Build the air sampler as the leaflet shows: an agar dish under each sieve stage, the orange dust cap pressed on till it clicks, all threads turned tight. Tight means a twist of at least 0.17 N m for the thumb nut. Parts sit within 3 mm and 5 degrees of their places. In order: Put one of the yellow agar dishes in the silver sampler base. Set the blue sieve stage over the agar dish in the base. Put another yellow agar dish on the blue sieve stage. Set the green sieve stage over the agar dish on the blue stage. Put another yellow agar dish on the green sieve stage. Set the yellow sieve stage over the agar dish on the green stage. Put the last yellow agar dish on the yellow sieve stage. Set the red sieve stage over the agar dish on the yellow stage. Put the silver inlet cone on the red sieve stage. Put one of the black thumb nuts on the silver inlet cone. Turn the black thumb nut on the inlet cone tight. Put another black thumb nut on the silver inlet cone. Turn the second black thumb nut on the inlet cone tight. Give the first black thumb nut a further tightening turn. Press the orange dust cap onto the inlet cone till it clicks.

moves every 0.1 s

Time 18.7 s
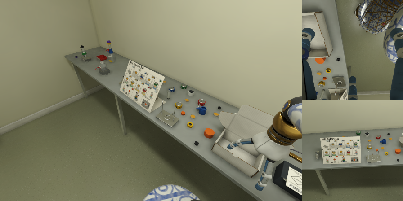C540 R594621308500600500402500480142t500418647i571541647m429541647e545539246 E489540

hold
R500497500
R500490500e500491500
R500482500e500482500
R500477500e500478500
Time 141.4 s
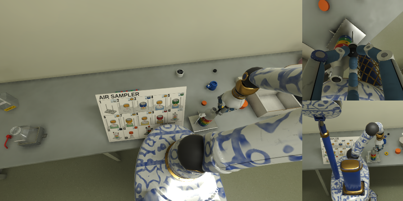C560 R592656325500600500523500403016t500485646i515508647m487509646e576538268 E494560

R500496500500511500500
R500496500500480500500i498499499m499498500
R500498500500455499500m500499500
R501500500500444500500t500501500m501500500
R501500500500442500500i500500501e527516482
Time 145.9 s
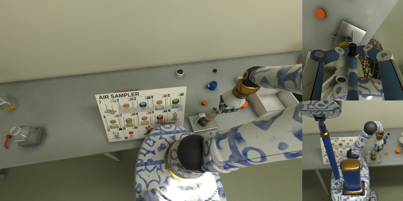C560 R592655325500600500510500401016t500484646i514508647m487508647e574537268 E494560

R500499500500501500500
hold
R500500500500496500500
R500500500500475500500
R500500500500453500500
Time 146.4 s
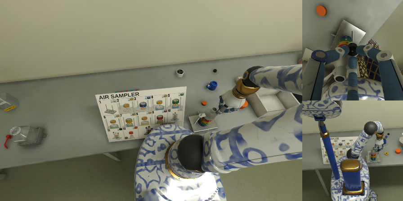C560 R592655325500600500526500403016t500484647i514508647m487508647e575538267 E494560

R500500500500444500500
R500500500500442500500
R500502500500442500500e527519483
R500504500500449500500
R500505500500490500500
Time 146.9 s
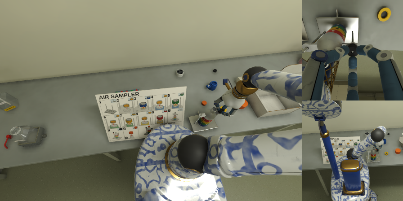C560 R592656325500600500597500475016t500484647i514509647m487508647e588546259 E494560

R500505500500535500500t500500499
R500504500500555500500m499500500e481485517
R500504500500560500500i499499499e480486517
R500504500500560500500
R500502500500556500500m499499501
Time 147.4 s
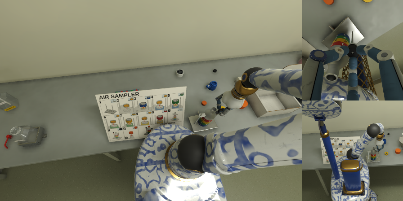C560 R592656325500600500542500409017t500483646i515508646m486509646e578539266 E494560

R500499500500537500500
R500496500500512500500t500501501i498499500
R500496500500480500500m499498501
R500498500500454500500i499500500m500499500
R501499500500444500500
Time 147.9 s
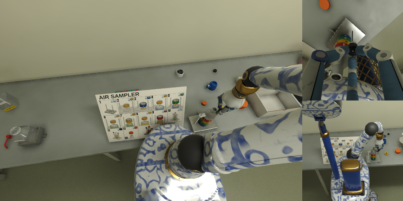C560 R592655325500600500546500411016t500484647i513507646m485507647e577539266 E494560

R501500500500442500500
R500502500500441500500e528520482
R500504500500450500500
R500505500500491500500
R500505500500534500500m501501500
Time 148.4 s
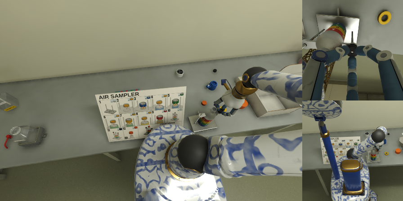C560 R592656325500600500596500470015t500484647i513507646m486507647e587546259 E494560

R500505500500555501500i501501501
R500505500500560501500t500499500e480486517
R500504500500561500500e481488518
R500504500500556500500
R500500500500537500500i501501502
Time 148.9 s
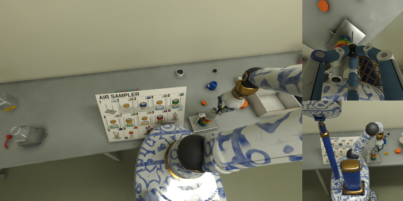C560 R592656325500600500523500403016t500484647i514507646m486509647e576538268 E494560

R500496500500511500500
R500497500500480500500
R500498500500455500500
R501499500500444500500i499500499
R500500500500441500500
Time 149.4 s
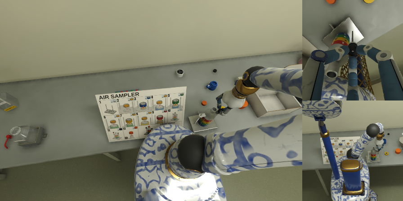C560 R592655325500600500564500423017t500484647i515508647m487508647e580540264 E494560

R500503500500442500500e527519483
R500505500500450500500
R501505500500491500500
R500505500500534500500m500501500
R499505500500555500500t500501500e481486517
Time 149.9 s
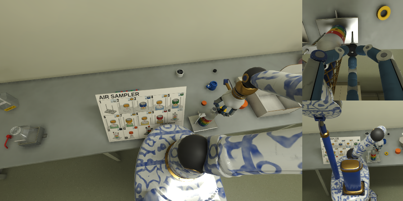C560 R593656325500600500589500454016t500483647i514507646m487508646e585544261 E494560

R500505500500559500500m499501501
R500504500500561501500
R500503500500556501500i500501501
R500500500500537500500
R500497500500511500500t500501499
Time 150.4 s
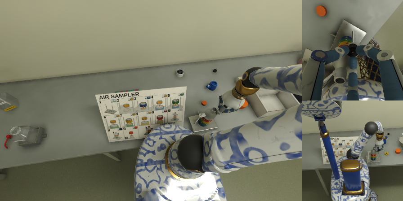C560 R592656325500600500514500401016t500484647i514508646m487508646e575538268 E494560

R500497500500480500500i500501501
R501498500500455500500
R501499500500445500500t500499500m500499500
R500500500500442500500i500499500e525516482
R500502500500441500500
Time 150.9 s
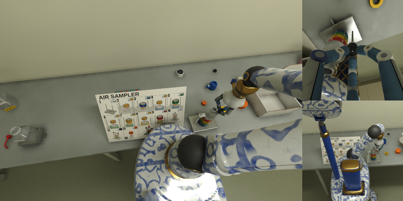C560 R592655325500600500579500439017t500484646i514509647m486508647e583542262 E494560

R500504500500450500500
R500505500500491500500
R500505500500534500500e489491511
R500504500500555500500e481485516
R500504500500560500500t500500501i499501500e478485518
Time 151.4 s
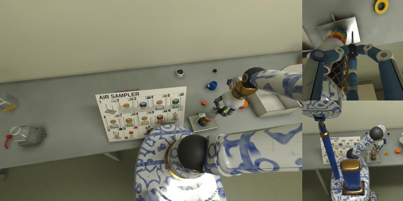C560 R593656325500600500577500436017t500484646i515508647m486508647e583543263 E494560

R500503500500561500500i498501499m501500500e479487518
R500502500500557500500
R500499500500537500500t500501501m501499500
R500496500500511500500i498500500
R501496500500480500500i497500500
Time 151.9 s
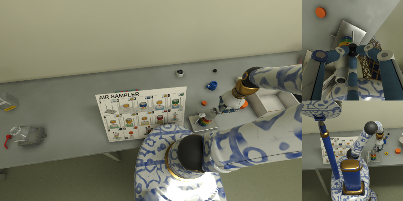C560 R592655325500600500514500401016t500484647i514509646m486508647e575537268 E494560

R501498500500455500500i499499500
R500500500500444500500t500500499
R500500500500441500500i501500500
R500502500500441500500e526519483
R500504500500449500500m499500500
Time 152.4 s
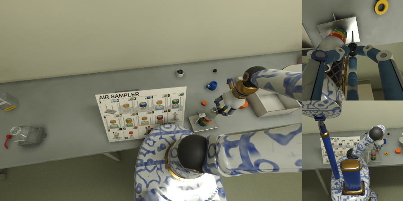C560 R592655325500600500591500458015t500484647i513508646m487508647e586544260 E494560

R500505500500491500500
R500505500500534500500e489490511
R500505500500555500500e482485516
R500504500500560500500t500499500m499501501e479485518
R500504500500561500500i501500501
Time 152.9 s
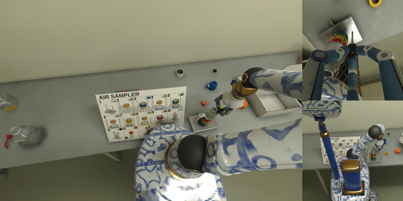C560 R592656325500600500561500420015t500484646i514508646m486508646e581541265 E494560

R500503500500556500500
R500500500500537500500
R500496500500515500500t500500501i500501502
R500496500500505500500m499500501
hold
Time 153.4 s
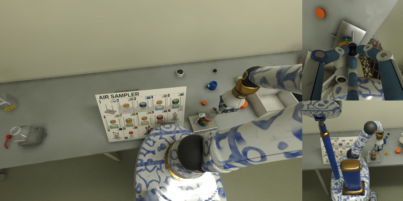C560 R592655325500600500510500401017t500484647i515508647m486509647e574537268 E494560

Ri499500499m500499500
hold
R501500500500496500500
R501500500500475500500
R500500500500453500500
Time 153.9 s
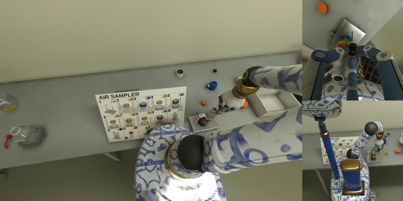C560 R592655325500600500535500406016t500484647i514508647m485508647e575538267 E494560

R500500499500444500500
R500500500500442500500e526517481
R500502500500441500500
R501504500500449500500
R500505500500490500500
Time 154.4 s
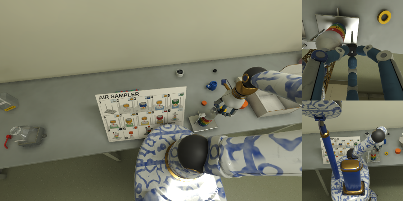C560 R592656325500600500597500476016t500484647i513508646m485508647e588546259 E494560

R499505500500534501500
R499505500500555501500
R500504500500560500500m501499499e480486518
R500503500500560500500
R501503500500557500500
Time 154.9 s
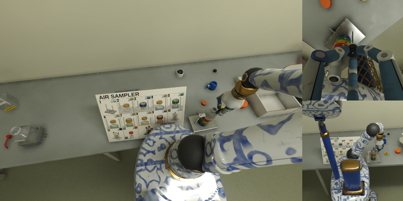C560 R592656325500600500533500405017t500484647i514508646m486509646e579540266 E494560

R500499500500536500500m501498500
R500496500500512500500t500500499i500499501
R501497499500480500500
R500498500500455500500m500499500
R500499500500444500500t500500501
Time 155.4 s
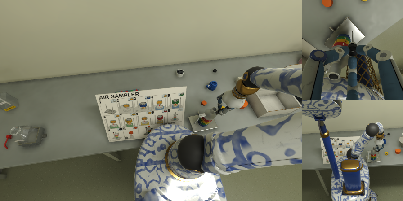C560 R592655325500600500554500416016t500484646i514508647m487507646e577539265 E494560

R500500500500441500500t500500501i500500499m500501500e525516483
R501502500500442499500
R501504500500450499500
R500505500500490500500e508507498
R499505500500534501500e491493510
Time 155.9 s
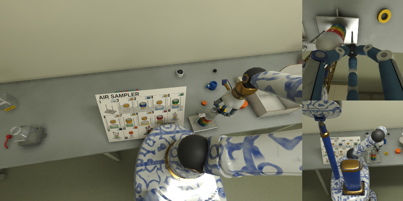C560 R592656325500600501593500463016t500484647i515507646m487509646e588546259 E494560

R499504500500555501500e481485517
R500504500500560500500i499501501m498499501e478484519
R501504500499561500500m498498501
R500503500500557500500t500499500
R500499500500537500500i498501500m498498501
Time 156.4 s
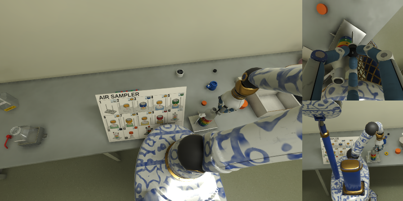C560 R592656325500600500517500401016t500484646i515508647m487509646e576538268 E494560

R500496500500511500500i498500500
R500497500500480500500
R500498500500455500500m500499500
R501499500500444500500i501500500m501500500
R501500500500441500500i501500500e525516482
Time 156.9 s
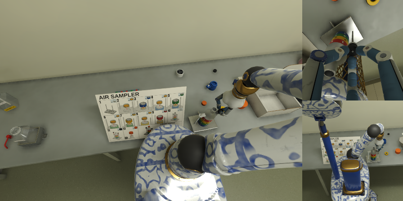C560 R592655325500600500572500431016t500484646i513508647m485507647e580540264 E494560

R500502500500441500500
R500504500500450500500
R500505500500491500500e507506498
R500505500500534500500e490492510
R499504500500555500500m501501499e480484517
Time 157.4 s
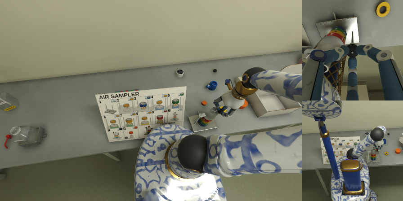C560 R592656325500600500583500445017t500484646i514508647m486508647e586545261 E494560

R500504500500560500500e478484518
R500504500500560500500t500501501
R500502500500557500500
R500499500500537500500
R501496500500511500500i498500500m500499501
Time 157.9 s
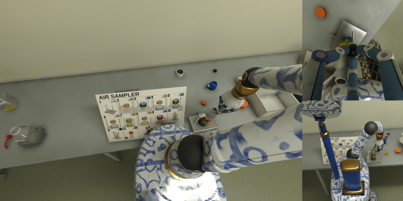C560 R592656325500600500513500401017t500484647i515508647m486509646e575538268 E494560

R501496499500480500500
R500498500500455500500
R500500500500444500500i500499500
R500500500500441500500i501500500e526517482
R500502500500442500500
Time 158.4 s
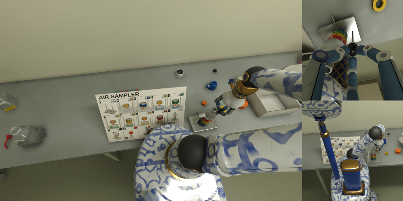C560 R592655325500600500586500448015t500485647i514508647m486508647e583542261 E494560

R501504500500450500500
R500505500500491500500
R499505500500534500500t500499499e489491511
R500505500500555500500e481486517
R500504500500560500500i499500500e479485519
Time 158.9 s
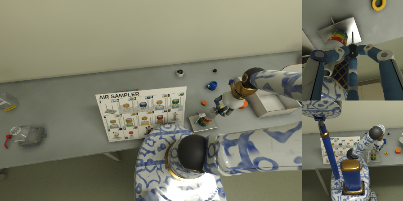C560 R592657325500600500569500428017t500484646i515508646m486509647e584543262 E494560

R500503500500561500500
R500503500500557500500m500499500
R500499500500537500500
R500496500500511500500t500500501i498500500
R501496500500480500500m500498499
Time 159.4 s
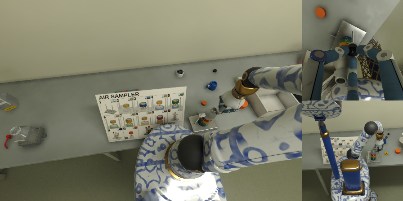C560 R592656325500600500518500402016t500484646i514508647m486508647e575538268 E494560

R500498500500455500500m500499500
R500499500500444500500
R500500500500441500500i501500500
R501502500500441500500e528520482
R501504500500450500500
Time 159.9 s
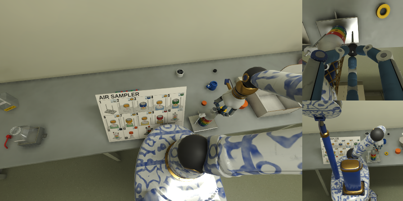C560 R592656325500600500594500467016t500484647i514508647m486508647e586545260 E494560

R500505500500491500500
R499505500500534500500
R499504500500555500500e481485517
R500504500500560500500i499500500
R501504500500560501500
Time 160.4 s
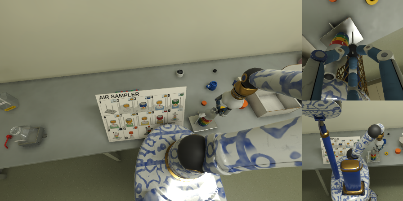C560 R592657325500600500552500415017t500484647i515508646m486509647e581541265 E494560

R500502500500557500500
R500499500500537500500
R500496500500516500500
R501496499i498500500
R500498500
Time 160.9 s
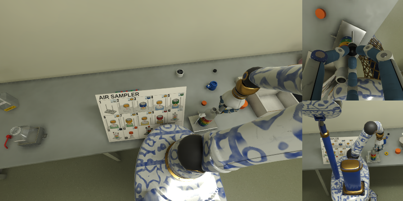C560 R592655325500600500510500400016t500484647i514508647m486508647e574537268 E494560

hold
Ri501500500
R500500500500496500500i501500500
R500500500500475500500
R500500500500453500500
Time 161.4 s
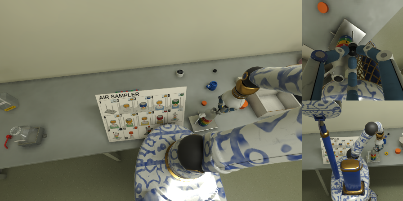C560 R592655325500600500535500406016t500484647i514508647m486508647e576538267 E494560

R501500500500444500500
R501500500500442500500e525517481
R500502500500441500500
R500504500500450500500
R500505500500491500500e507505499
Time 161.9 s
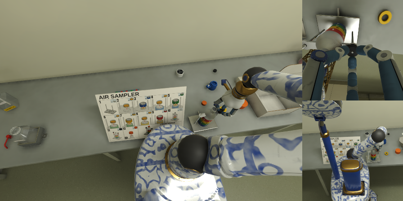C560 R592656325500600500597500475016t500484647i514508647m486507647e588546259 E494560

R500505500500534500500e490491510
R500504500500554500500m501501500e481485517
R500504500500560500500i499500500e478484518
R500504500500561500500
R500503500500557500500
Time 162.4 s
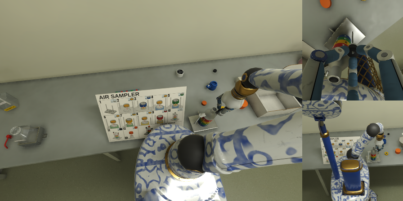C560 R592657325500600500532500405017t500484647i515508647m486509647e579540266 E494560

R501499500500536500500i498500500m500499500
R501496500500511500500
R500496500500480500500
R500498500500455500500
R501500500500444500500
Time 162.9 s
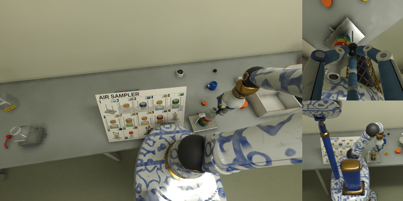C560 R592655325500600500554500416016t500484647i513508647m486508647e578539265 E494560

R500500500500441500500i501500500e525516482
R500502500500441500500
R500504500500450500500
R500505500500491500500
R500505500500534500500e490491510
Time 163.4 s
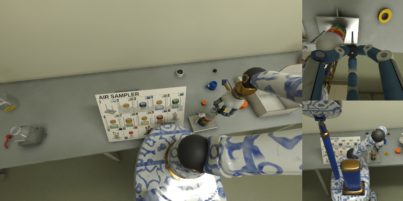C560 R592657325500600500593500463016t500484647i514508646m486508646e588546260 E494560

R500504500500554500500e482486515
R500504500500560500500i499500500e478485518
R500504500500560500500
R500503500500556500500
R501499500500537500500
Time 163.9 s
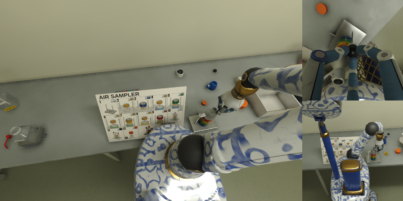C560 R592656325500600500517500402017t500484647i515508646m486509646e577539268 E494560

R501496500500512500500i498500500
R500496500500480500500m500498500
R500498500500455500500i499500500
R500500499500444500500
R500500500500442500500i501500500m500501500e525516482
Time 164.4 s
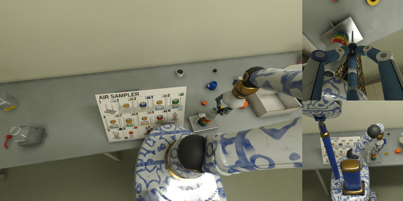C560 R592655325500600500572500431016t500484647i513508646m486507646e580541264 E494560

R500502500500442500500m500501500
R501504500500450500500
R500505500500490500500
R499505500500534500500e490491511
R500504500500555500500e482485516
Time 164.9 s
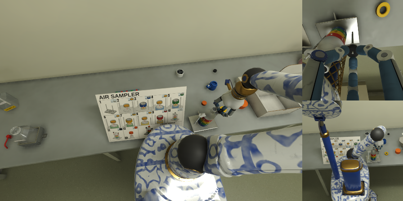C560 R592657325500600500584500445017t500484646i515508646m486509646e586545261 E494560

R500504500500560500500m500499500e479485518
R500504500500561500500m500498500
R501502500500557500500i499500501
R501499500500536500500
R500496500500511500500m500497501
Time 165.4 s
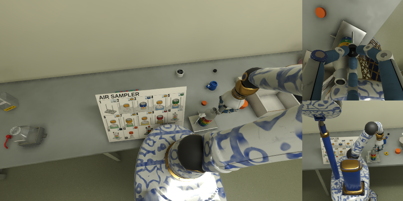C560 R592656325500600500513500401017t500484647i514508647m486509647e576538268 E494560

R500496500500480500500i499500500
R500498500500455500500m500499500
R501499500500444500500
R501500500500442500500m500501500
R500502500500442500500m500501500e527520483
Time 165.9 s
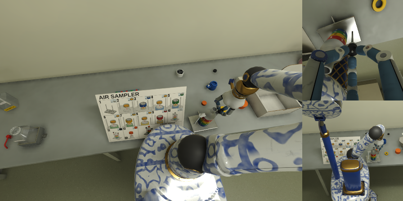C560 R593655325500600500585500448016t500484647i514508647m486507647e583543262 E494560

R500504500500450500500
R500505500500490500500
R499505500500534500500
R499504500500555500500i501500500e481485517
R500504500500559500500
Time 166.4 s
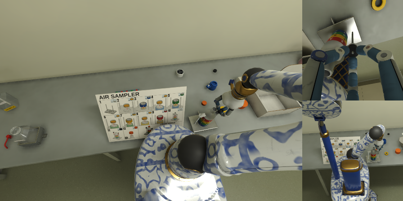C560 R592657325500600500569500428016t500484647i514508647m486509647e584543262 E494560

R500504500500560501500
R500503500500557500500
R501499500500536500500i499500500
R500496500500516500500
R500496500m499498500
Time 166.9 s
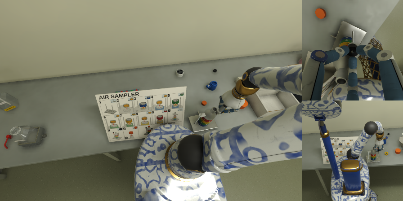C560 R592656325500600500510500401017t500484647i514508647m486508647e574538268 E494560

R500498500m500499500
hold
hold
R500487500t500497500i502501500m498502500
R500472500t500492500i507504500m493505500
R500458500t500487500i512507500m489507500
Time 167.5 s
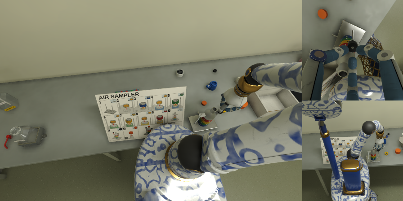C560 R592649325500600500509500400021t500481647i516509646m484509647e569535266 E494560

R499451501500499500500t500486500i513508500m487507500e463487491
R493458508499491500500m491505500e474492494
R486472516499483501500i505503500
R477489526500474501500
R471503533500468501500
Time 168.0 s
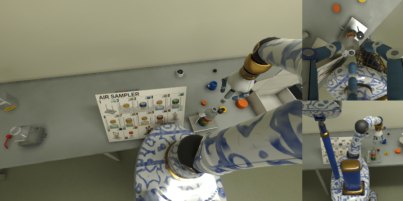C560 R586632332500600500533500406049t500467647i528517647m472516647e559532265 E494560

R469511536500465500500
R471513535500463500500e535514522
R472512533501463501500e536517524
R472512531501462501500e531518528
R473512530501463500500e525519530
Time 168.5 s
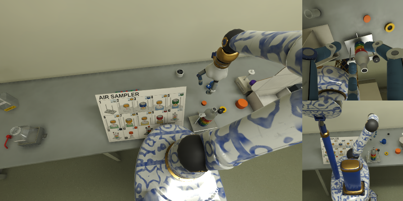C560 R570638350500600500586500449050t500467647i528517647m472516647e577540278 E494560

R474512529501463500500
R475511529501463500500
R476510528501463500500
R476510527501463500500
R476511527501463500500
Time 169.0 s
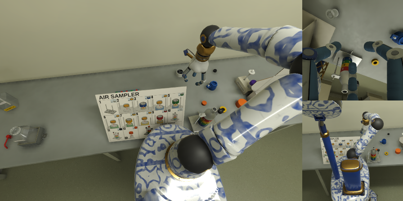C560 R557644366500600500598500518050t500467647i528517647m472516647e586551297 E494560

R476511528500463500500
R477511528500463500500
R476511527501463500500
R476510527501463501500e498527532
R475511529501462500500e495529533
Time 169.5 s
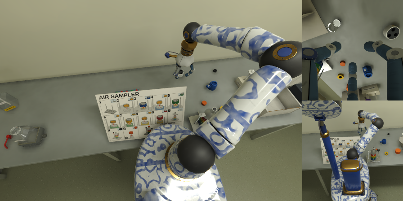C560 R544651382500600499562501578050t500467647i528517647m472516647e586566317 E494560

R475512529501463500500
R474512529501463500500
R474511530501463500500
R472512533501463500500
R470514535501463500500
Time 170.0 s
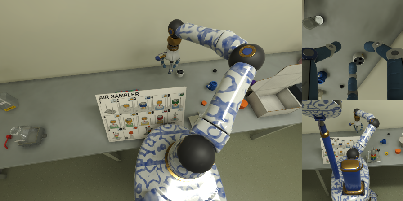C560 R529658398500600499496501600050t500467647i528517647m472516647e576581334 E494560

R468514537501463500500
R469514537501466500500
R475512530502475500500
R481508521502483500500
R491503511501492500500
